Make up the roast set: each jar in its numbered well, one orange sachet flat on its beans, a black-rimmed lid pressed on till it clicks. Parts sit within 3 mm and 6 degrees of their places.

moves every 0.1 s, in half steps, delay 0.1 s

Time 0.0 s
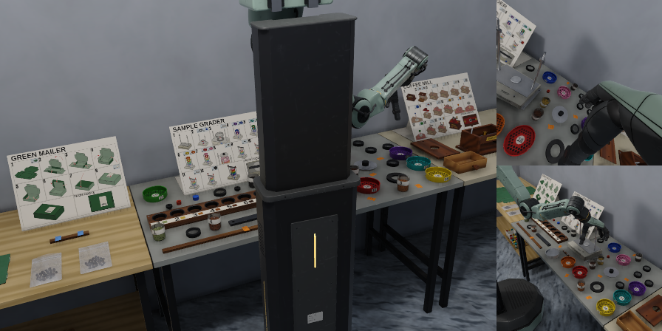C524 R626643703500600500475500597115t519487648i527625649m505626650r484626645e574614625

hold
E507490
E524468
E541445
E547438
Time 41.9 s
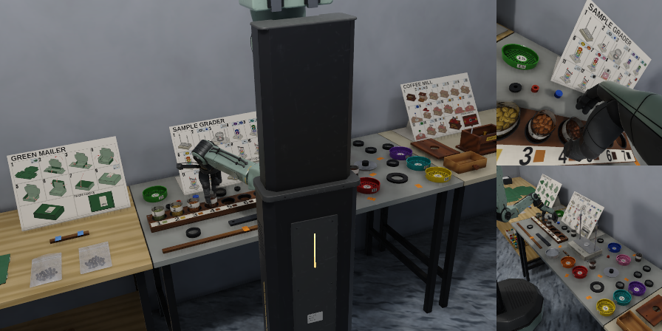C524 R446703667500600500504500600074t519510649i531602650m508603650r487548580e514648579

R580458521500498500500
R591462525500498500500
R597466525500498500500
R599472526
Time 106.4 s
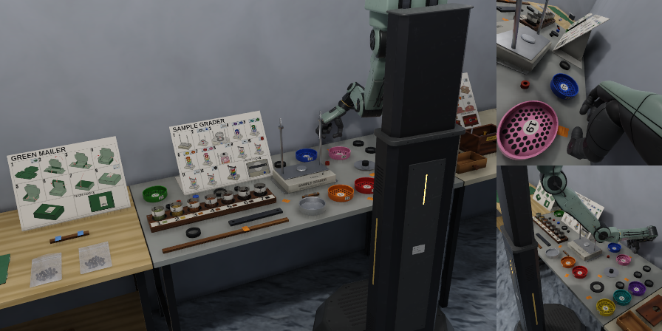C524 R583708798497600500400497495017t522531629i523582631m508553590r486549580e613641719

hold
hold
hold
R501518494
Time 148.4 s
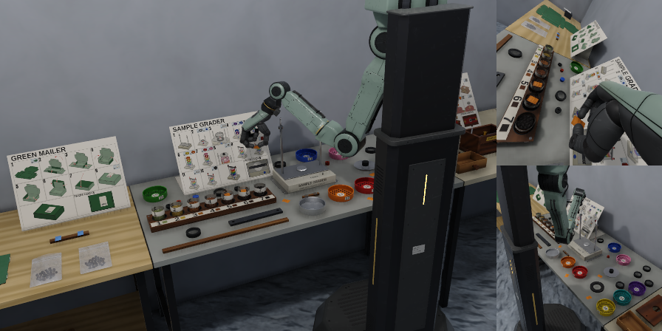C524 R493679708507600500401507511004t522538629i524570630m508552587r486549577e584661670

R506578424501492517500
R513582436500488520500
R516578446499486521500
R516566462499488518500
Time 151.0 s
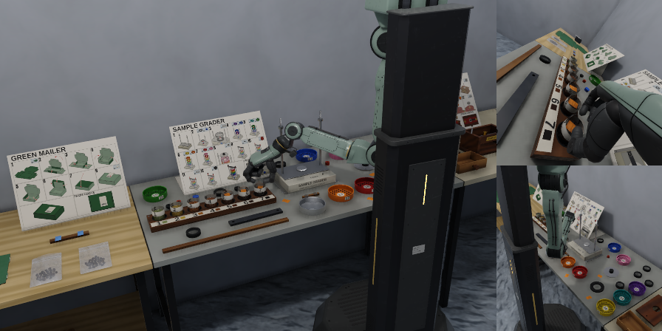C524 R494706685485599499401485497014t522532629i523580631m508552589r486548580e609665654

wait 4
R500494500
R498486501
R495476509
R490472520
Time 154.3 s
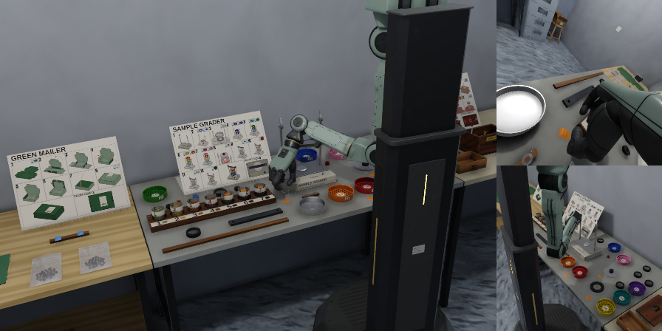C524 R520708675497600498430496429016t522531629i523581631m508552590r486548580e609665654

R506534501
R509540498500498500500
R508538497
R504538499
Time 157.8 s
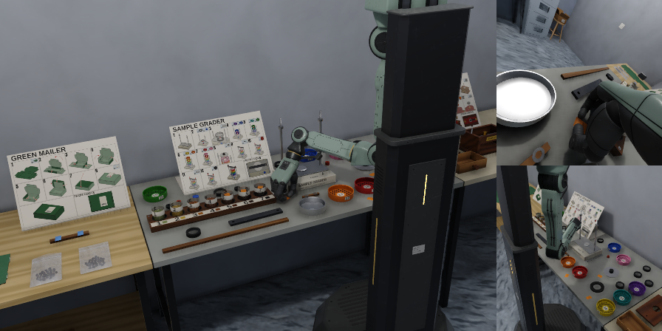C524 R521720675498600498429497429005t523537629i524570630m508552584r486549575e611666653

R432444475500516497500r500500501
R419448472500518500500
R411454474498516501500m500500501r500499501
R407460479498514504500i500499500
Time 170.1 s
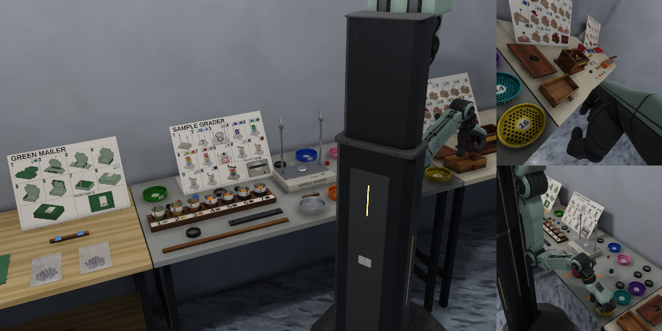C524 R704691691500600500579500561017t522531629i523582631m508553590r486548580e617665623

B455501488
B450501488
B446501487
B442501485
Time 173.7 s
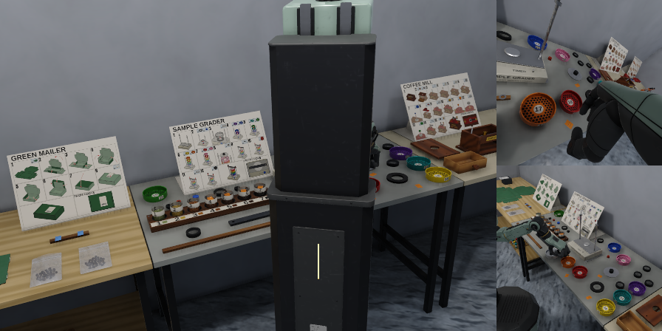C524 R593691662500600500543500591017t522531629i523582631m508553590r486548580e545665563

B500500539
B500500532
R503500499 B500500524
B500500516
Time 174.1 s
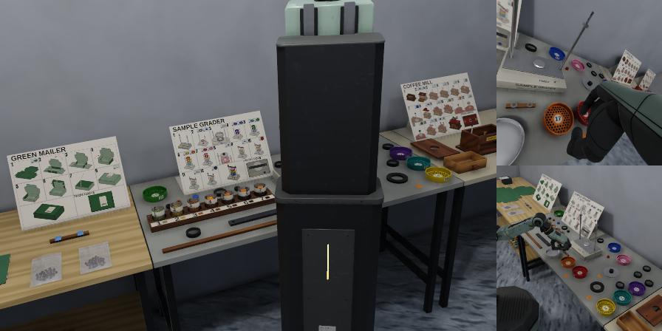C524 R578691667500600500531500595017t522531629i523582631m508553590r486548580e544665563

B500500508
R502500501500502500500
hold
hold
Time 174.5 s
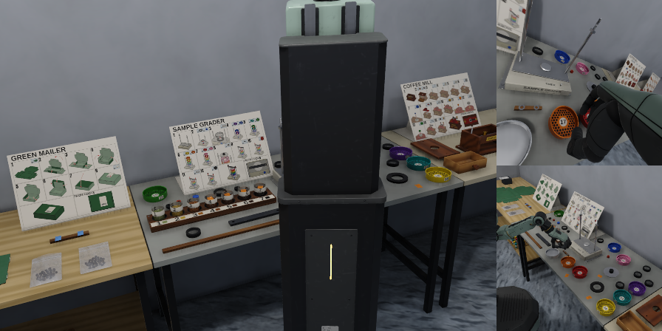C524 R575691669500600500529500596017t522531629i523582631m508553590r486548580e543665563

R504500500500502500500
R523500505500508500500t500501500i500499500
R546502509500514500500
R567502513500524500500
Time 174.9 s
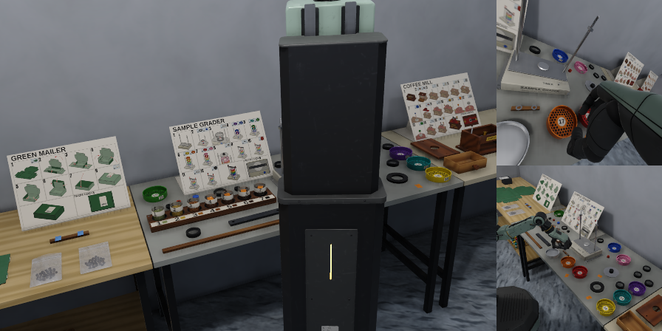C524 R577691669500600500531500595017t522531629i523582631m508553590r486548580e543665564

R582504515501530498500
R590504518501534498500
R592506519501536498500
R592506519501534498500
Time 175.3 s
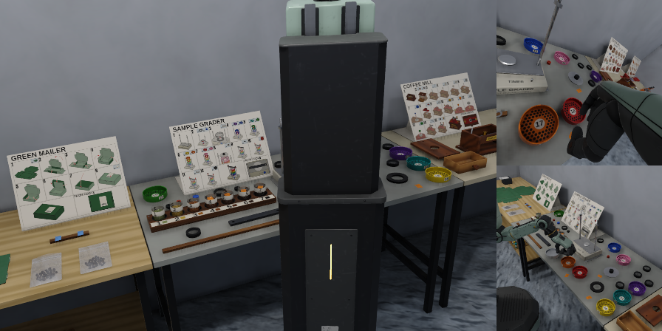C524 R594692672500600500551500586016t522531629i523581631m508553590r486548580e547665572

R590508518501534498500
R590510518501536498500
R589512520500536496500
R589514520500534496500
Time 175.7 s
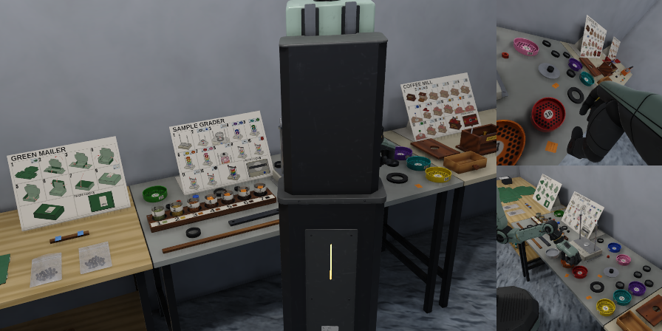C524 R617694677500600501574500567016t522531629i523581631m508553590r486548580e556664585

R588518517499534497500
R590520518499536497500
R590524518502536497500
R590530518502536497500
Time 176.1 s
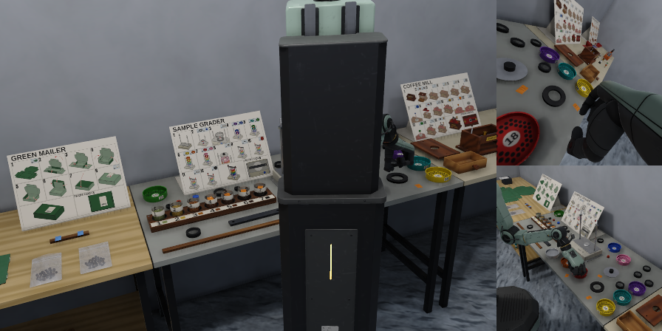C524 R635698681501600500588499548016t522531629i523581631m508553590r486548580e562661593

R589532520500534496500
R578530518500530496500
R564528514499526497500
R548522510499520497500
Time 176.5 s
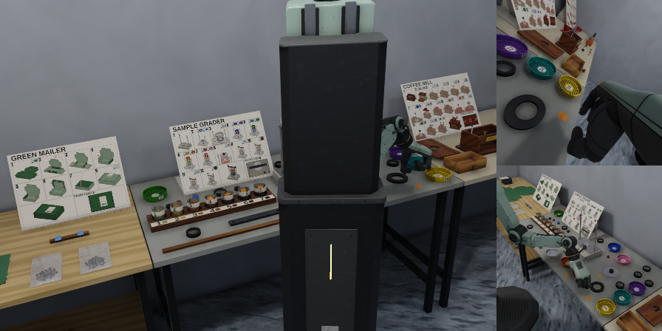C524 R654705685502600501597498524016t522531629i523581631m508553590r486548580e572655604

R531514507502514497500
R512506503
hold
hold
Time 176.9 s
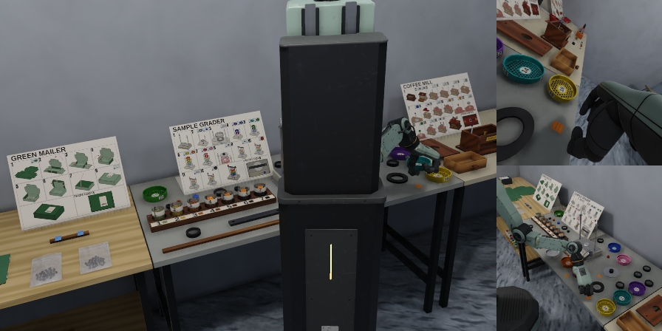C524 R661708686503600501599497513016t522531629i523581631m508553590r486548580e577651609

R500500500
R501504503
R498518511
R497532520500498500500
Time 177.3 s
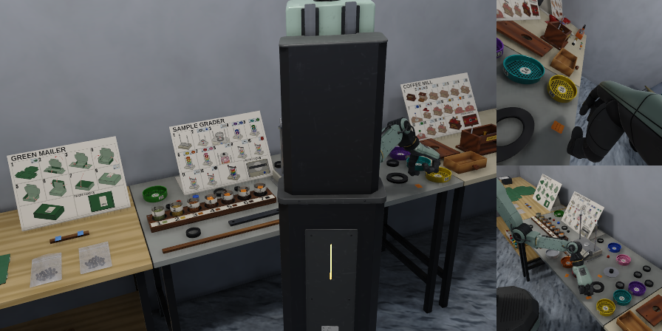C524 R661709687503600501599497514016t522531629i523581631m508553590r486548580e577650610

R497538524
R497538524
R498536515
R500534504
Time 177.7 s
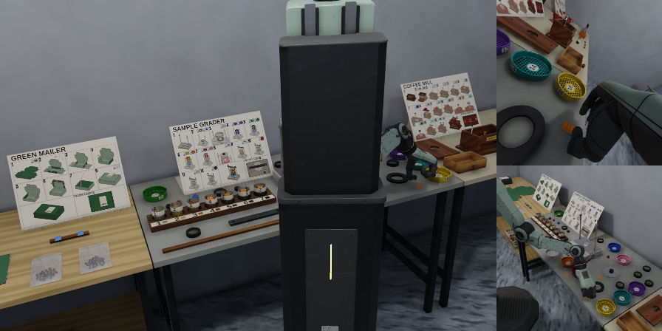C524 R661716691503600500599497514016t522531629i523581631m508553590r486548580e579648614

R498532499
R500526500
R500520500
R500514500
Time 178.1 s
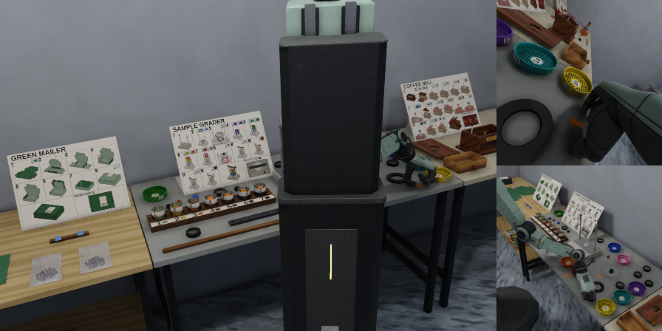C524 R661723692503600501599497514016t522531629i523581631m508553590r486548580e580647615

hold
hold
Rt500501500i500499500
Rt500504500i500495500
hold
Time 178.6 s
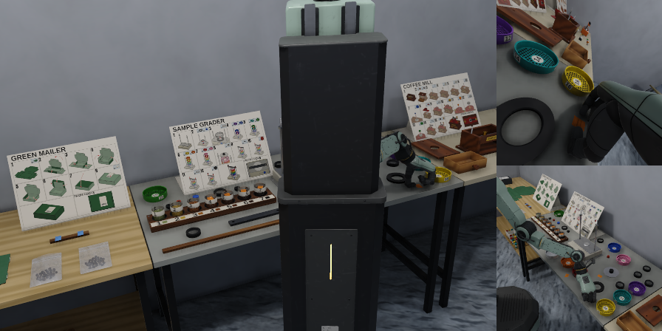C524 R661725692503600501599497514015t522532628i523580630m508553590r486548580e580646616

R499506497t500504500i500495500
Ri500496500
Ri500496501
Rt500502501i500496501
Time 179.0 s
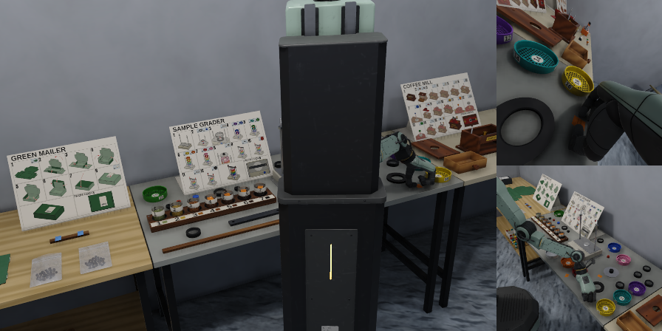C524 R661725692503600501599497514008t522536628i524574630m508553590r486548580e580646616

Rt500503501i500496501
Rt500503500i500495500
Rt500503500i500495500
Rt500500499i500498499m500500499r500500499
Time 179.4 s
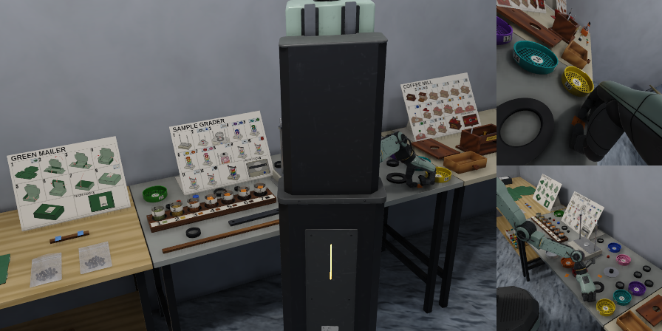C524 R661724692503600501599496514004t522538629i524571631m508553590r486548580e580646616

Rt500501499m500500496r500500497
Rr500500496
Rm500500496r500500496
Rm500500496r500501497
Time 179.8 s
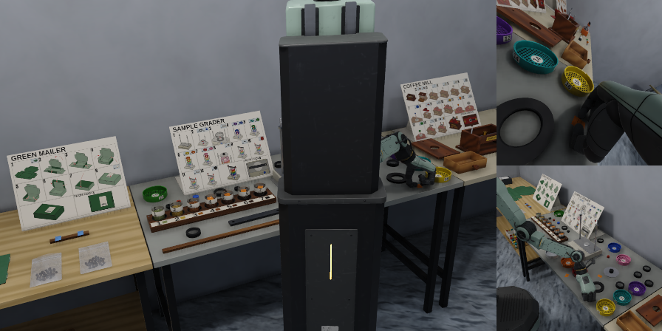C524 R661725692503600501599496514005t522538628i524570630m508553586r486548576e580646616

hold
hold
R497494498
R496480500499498502500t501500500i500499500m500500501
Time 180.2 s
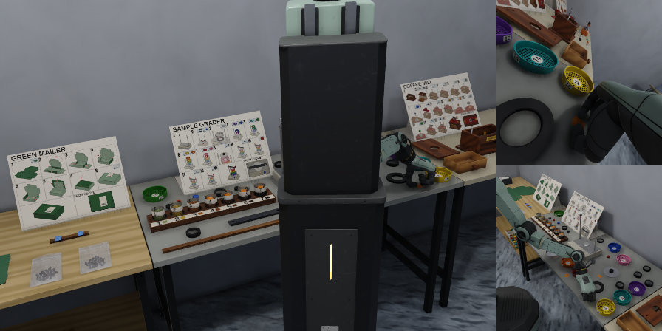C524 R661724692503600501599497514005t522538628i524570630m508553583r486549574e580646616

R493460500500492500500
R485448498498484499500t500501500i500498500m500500502r500500501
R465450492498478499500
R449452492500472500500m500500502r500500502
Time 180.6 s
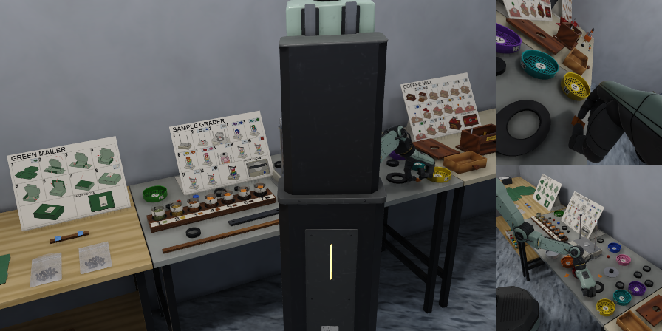C524 R658715691504600501597496523004t523537629i524570631m508553584r486549575e577650612

R434456490500468500500
R420460488500462500500
R410466487500460500500m500500501r500500501
R405470486500460500500
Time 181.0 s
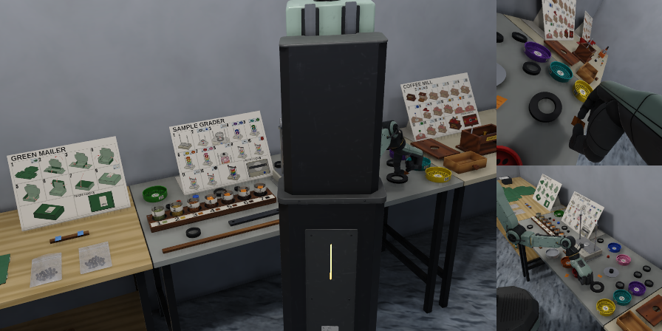C524 R643706689504600502588495547004t522537629i524569631m508553586r486549576e568657601

R403476485502458501500
R403482485502458501500
R402484487499458502500
R401486486499458502500
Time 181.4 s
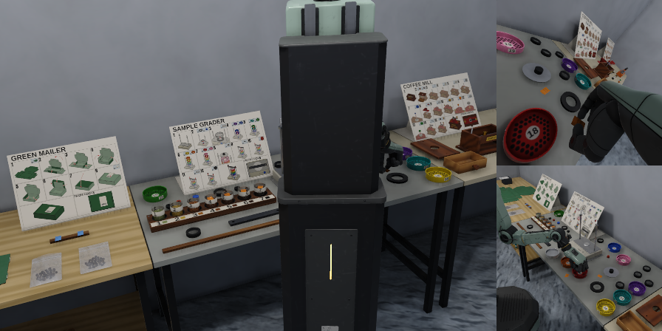C524 R621701686505600504569494572004t522537629i524569631m508553586r486549577e558663588

R401488486502458501500
R401490486502458501500
R402490484501458503500
R401492486501458503500
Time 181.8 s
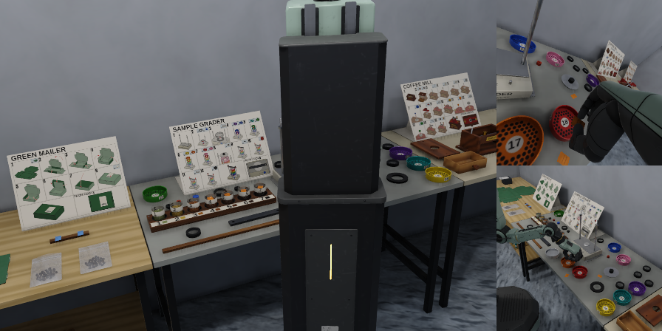C524 R599698683504600506543493590004t522537629i524569631m508553586r486549577e550665578

R401494486501458503500
R401494486501458503500
R401494486501458503500
R399496485501458503500
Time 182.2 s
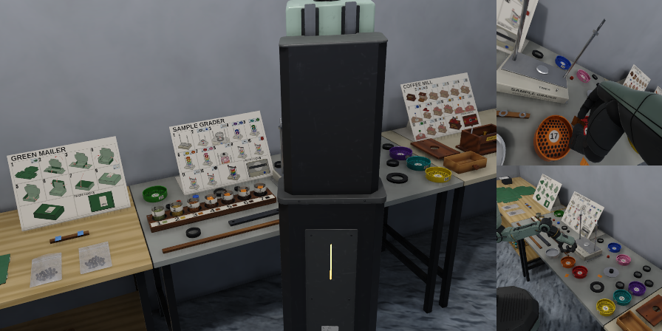C524 R578696680502600508513492599004t522537629i524569631m508553586r486549577e546665570

R401496486501458503500
R401496486501458503500
R401498486501458503500
R399498485501458503500
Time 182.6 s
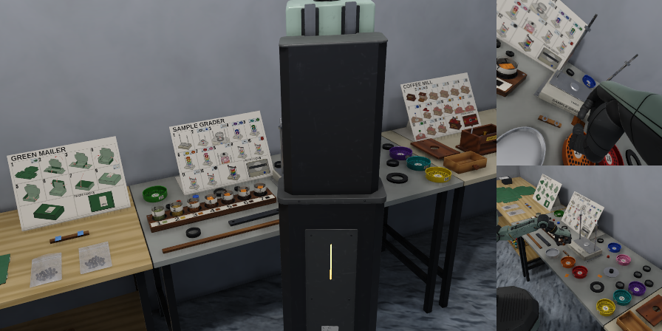C524 R555695677499600509481492598004t522537629i524569631m508553586r486549577e544665565

R399498485501458503500
R401498486501458503500
R400500488501460503500
R400500488500460504500
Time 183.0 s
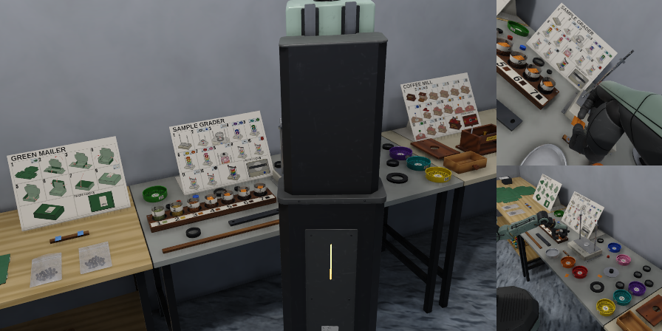C524 R533694673497600509452491587004t522537629i524569631m508553586r486549577e544665563

R398502486500458504500
R398502486502458504500
R401502486502458504500
R401502486500458504500
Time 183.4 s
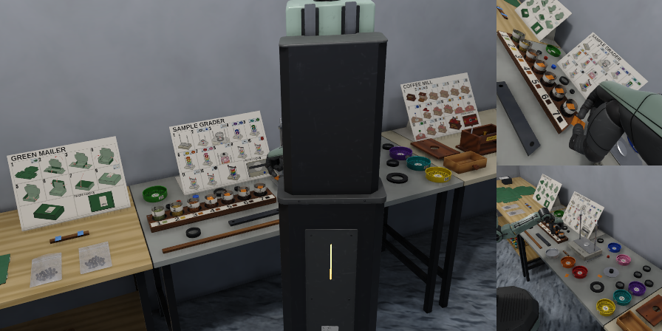C524 R511694670493599508427490568004t522537629i524569631m508553586r486549577e545665566

R398504486498458503500
R400506488500458504500
R400506488500458504500
R398508486500458504500
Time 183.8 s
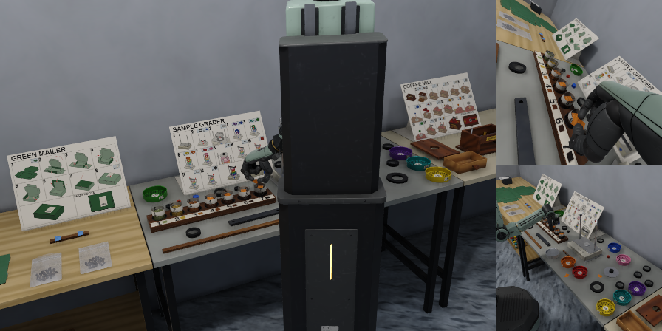C524 R489695667490599505410489542004t522537629i524569631m508553586r486549577e543665574

R398508486501458503500
R398510486501458503500
R399512489500460504500
R400514488498460503500
